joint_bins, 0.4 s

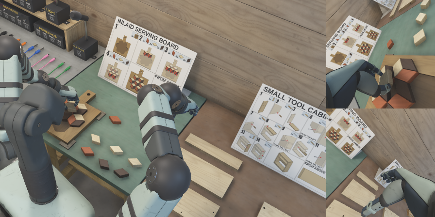R joints 156 12 57 92 62 -27 -11, 504 -61 335, 0 0 -100, 100 0 0, 81, tips 13 -10 103, 18 89 104, 3 90 105, -11 90 102. L joints 151 30 -43 115 -36 -8 -59, 420 419 65, 1 -1 -100, -94 33 -1, 15, tips 13 -20 104, 13 -58 105, 6 -38 53, -9 -36 47. Torso joints 687. Base. Camera -114 -440 1145, 55 40 -73, 67 -73 10

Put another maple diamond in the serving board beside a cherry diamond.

128 128 128 128 128 128 128 255 128 128 128 128 128 128 128 128 128 128 128 128 127 134 122 125 125 126 122 1 128 128 128 128 128 128 128 128 128 128 128 128 128 128 128 128
